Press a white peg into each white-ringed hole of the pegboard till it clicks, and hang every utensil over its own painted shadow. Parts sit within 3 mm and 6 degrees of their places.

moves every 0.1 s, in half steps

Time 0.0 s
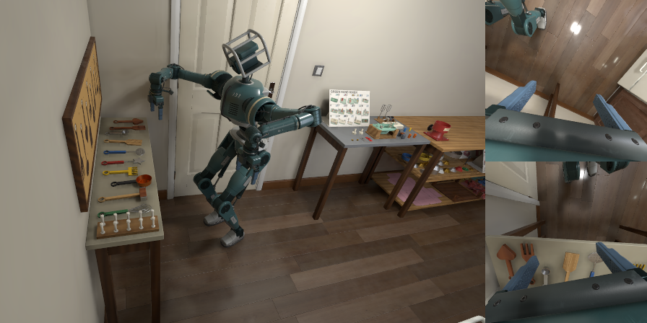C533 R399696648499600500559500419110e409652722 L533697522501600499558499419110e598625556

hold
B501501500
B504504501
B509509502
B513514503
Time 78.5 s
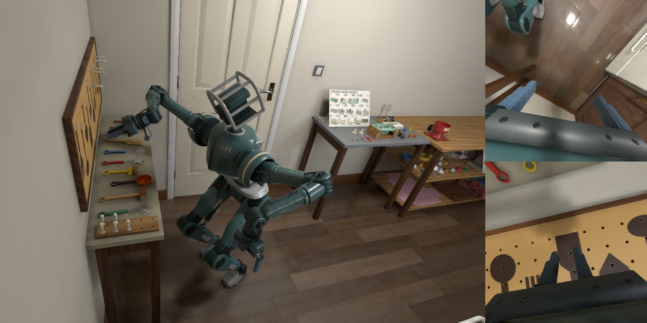C533 R374677538417547471533501406028e404656627 L537728431501600499565499424110e599656471

R530536449506502480500
R519524465504500489500
R509510484
hold
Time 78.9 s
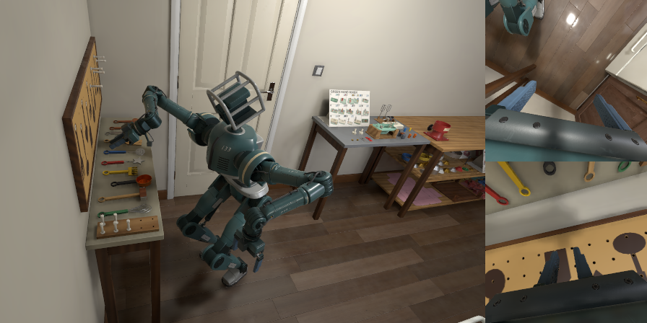C533 R379682530422556473532500405028e403653617 L537728431501600499565499424110e599656471

R500500498
hold
R500500500
B502504500
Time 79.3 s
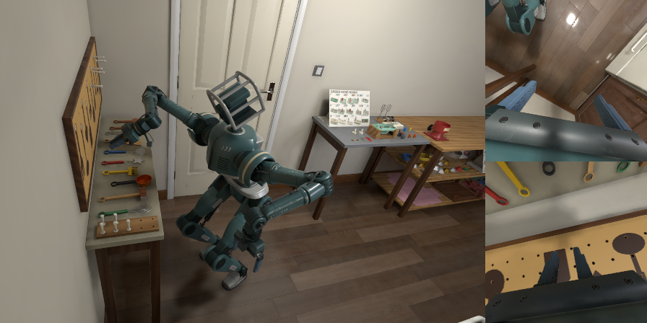C533 R379682530422556473533500405028e403653617 L537728431501600499565499424110e599656471

B505511500
B508519500
B511526500
B514531500
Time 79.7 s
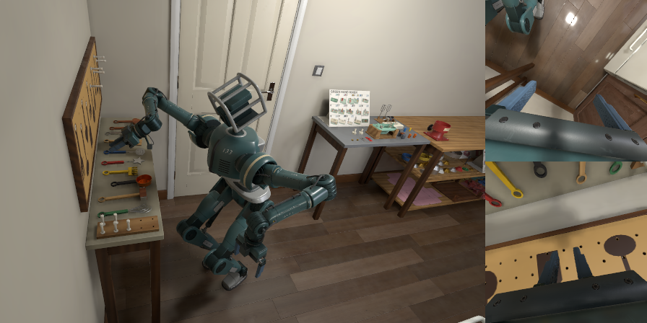C533 R381682523422556473533500406028e405653610 L540728424501600499565499424110e602656464

B515533500
B515533500
B514531500
B512526500
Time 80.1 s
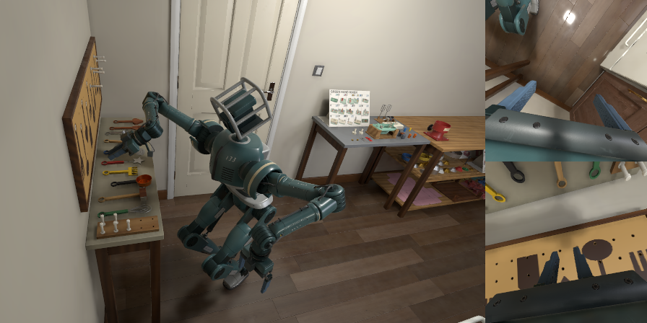C533 R385682508422556473533500405028e409653596 L544728409501600499565499424110e606656449

R500500500 B509520500
B505513500
hold
hold
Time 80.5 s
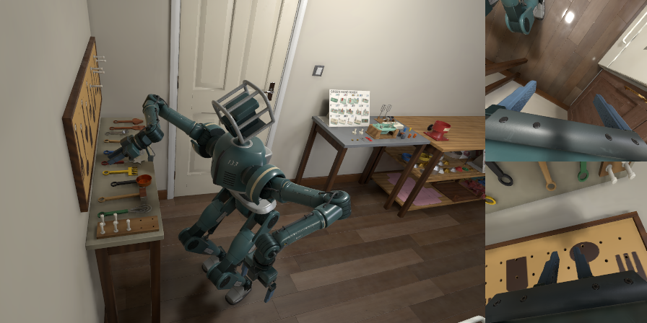C533 R388682502422556473533500405028e411653589 L546728403501600500565499424110e608656443

hold
hold
hold
hold
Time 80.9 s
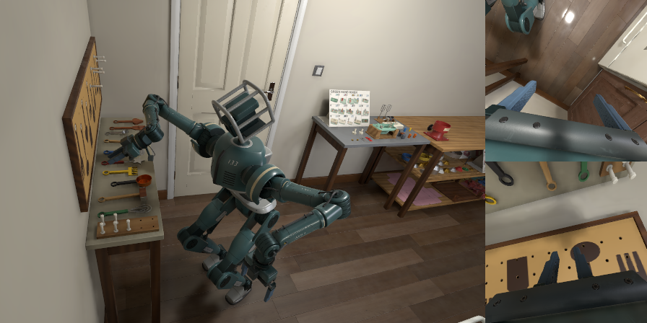C533 R387682502422556473533500405028e411653589 L546728403501600499565499424110e608656443

R502502498
R508506488502500498500
R515512474503500493500
R525526456505502485500
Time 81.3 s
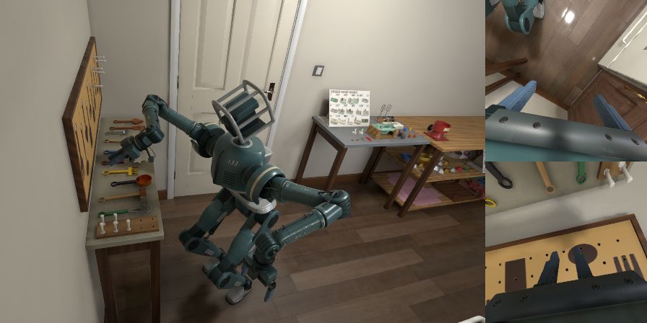C533 R389683500422557473533501406028e411653586 L546728403501600499565499424110e608656443

R534542440507504476500
R546560425511504467500e503500409
R552572417513502463500e508508400
R560574414512500459500e509520398
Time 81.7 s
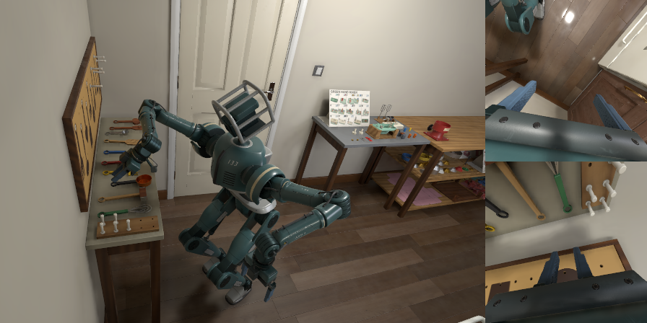C533 R398695485437575480530501405028e412653568 L546728403501600499565499424110e608656443

R563570413512500459500e513528399
R565560411512498461500e522532399
R563552413513498463500e529536404
R553548430509498467500e527536423
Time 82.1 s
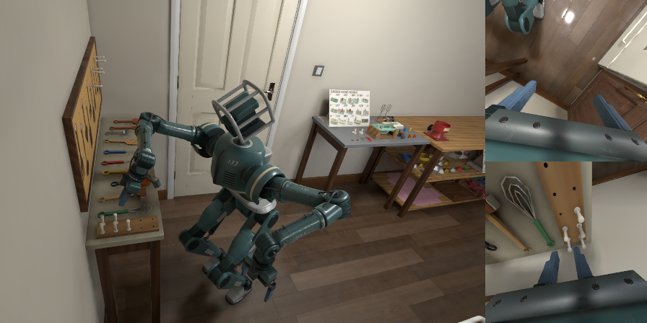C533 R411708466461591488531501405028e416660546 L546728403501600499565499424110e608656443

R539550451507498474500e519534445
R521546473505498483500
R508538490502498489500
R502522498
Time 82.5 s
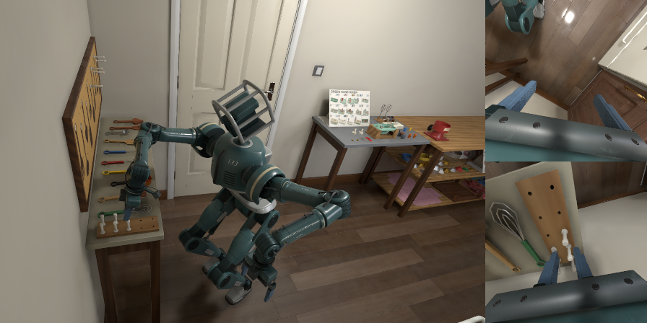C533 R417718459475596492532500405028e419666538 L546728403501600499565499424110e608656443

hold
R500500500500500500500
hold
R500502500
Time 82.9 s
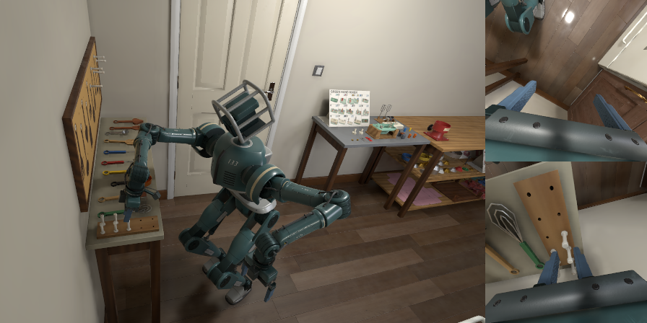C533 R416719459475597491532500405028e419667538 L546728403501600499565499424110e608656443

R502512500
R502526498502500500500
R500540500
R500546500
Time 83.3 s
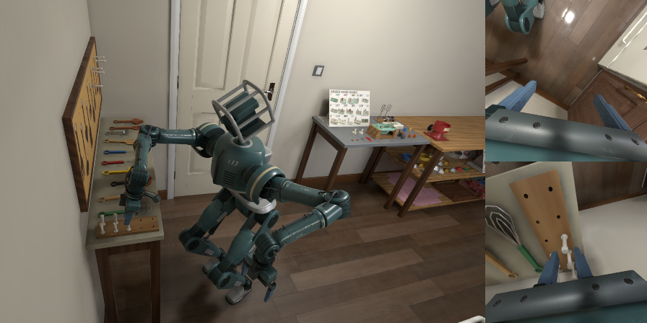C533 R417723459476597492532501405028e419669537 L546728403501600499565499424110e608656443

R498544500
R500534500
R500520500
R500506500
